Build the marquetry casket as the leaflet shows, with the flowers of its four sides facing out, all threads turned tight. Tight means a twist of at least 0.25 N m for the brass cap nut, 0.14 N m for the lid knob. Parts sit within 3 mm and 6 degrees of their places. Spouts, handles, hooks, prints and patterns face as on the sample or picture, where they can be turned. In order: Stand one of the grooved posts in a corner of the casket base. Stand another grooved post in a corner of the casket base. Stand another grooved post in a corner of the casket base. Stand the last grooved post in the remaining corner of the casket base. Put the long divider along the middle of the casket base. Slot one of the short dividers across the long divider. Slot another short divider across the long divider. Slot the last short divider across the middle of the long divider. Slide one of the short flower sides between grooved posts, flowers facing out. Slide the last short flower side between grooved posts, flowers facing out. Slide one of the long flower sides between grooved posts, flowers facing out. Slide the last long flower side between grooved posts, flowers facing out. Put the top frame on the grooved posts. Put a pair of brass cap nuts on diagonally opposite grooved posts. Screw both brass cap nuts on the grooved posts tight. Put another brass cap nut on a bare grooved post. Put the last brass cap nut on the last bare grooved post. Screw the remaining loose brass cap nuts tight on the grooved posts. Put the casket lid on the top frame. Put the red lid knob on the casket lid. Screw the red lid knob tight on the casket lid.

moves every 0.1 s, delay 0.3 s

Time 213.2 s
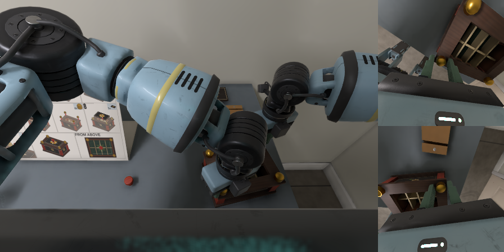C550 R557617329500600500584500555031e622544291 L525617291500600500579500561032e454536310 E500550

R500500500499441500500e500498500 L500499500501441500500
R500500500500445500489 L500499500501445500488
R500499500500465500500 L500499500500465500500
R500500499500487500500
R500500500
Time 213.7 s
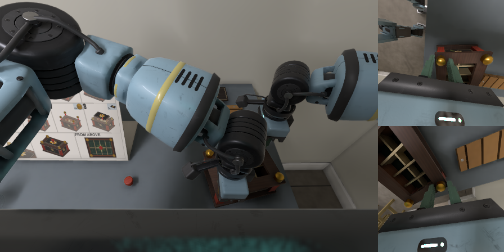C550 R557616329500600500490500600031e622544291 L525616291500600500482500598032e455534310 E500550

R500500500500504500500 L500501500500504500500
R500500500500525500500 L500501500500524500497e500499500
R500501500500547500500 L500501500500547500497
R500501500500557500500e500499500 L500501500500558500497
R500501500500559500500 L500501500499559500497
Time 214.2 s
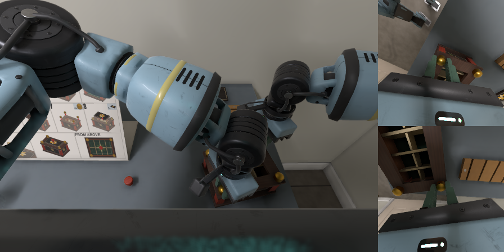C550 R557616329500600500476500597022e622544291 L525616291500600500468500595023e455534310 E500550

R500501500500559500500 L500501500499559501497
R500501500500559500500e501500500 L500501500499559501500
R500501501500559500500 L500501499499559500500e500502501
R500501501500559500500 L500501499499559500500
R500501501500559500500 L500501499499559501500
